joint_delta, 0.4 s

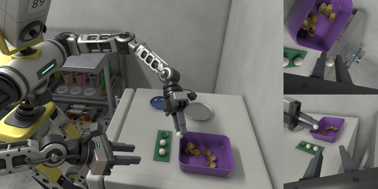R joints 135 76 -141 119 76 -15 -164, 513 -246 988, 76 49 -43, 57 -82 7, 38. L joints 95 10 -105 55 -39 32 52, 634 -90 950, 33 -77 -54, 35 -43 83, 21. Torso joints 331. Base. Camera 651 -635 1467, -22 80 -56, 97 24 -3

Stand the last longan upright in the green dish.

L556522459570408544380498
